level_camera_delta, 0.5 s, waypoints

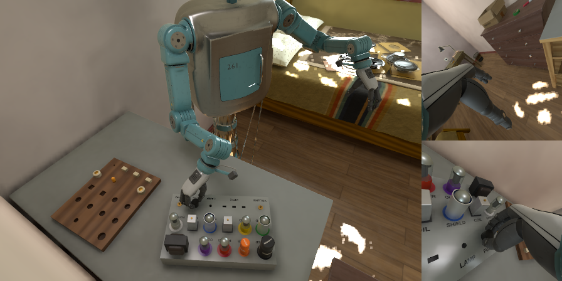R -74 737 455, 0 100 0, -84 0 -54, 18, tips 14 31 124, 24 63 126, 6 64 126. L 614 611 851, 0 100 0, -47 0 88, 96, tips 15 12 123, 21 -106 124, 4 -106 125. Base. Camera 816, -2 70 72, 100 3 0

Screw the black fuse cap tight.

R500499500500489500505t500497500i500503500m500503500 L500500500 B500500500
